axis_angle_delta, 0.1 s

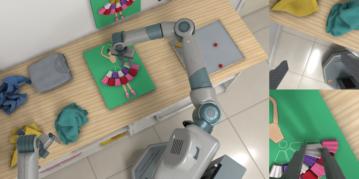R 612 -336 865, -14 -5 -99, -93 -34 14, 40. L 560 323 1104, 0 0 -100, 0 -100 0, 128. Base. Camera 118 228 2479, 21 -27 -94, -81 -59 -1

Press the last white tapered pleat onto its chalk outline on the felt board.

right position: 0.0 0.0 -0.5; rotation: -0.41 0.34 0.85 0.1; gripper: 3.4
left position: 0.0 0.0 0.0
base: 0.0 0.0 0.0
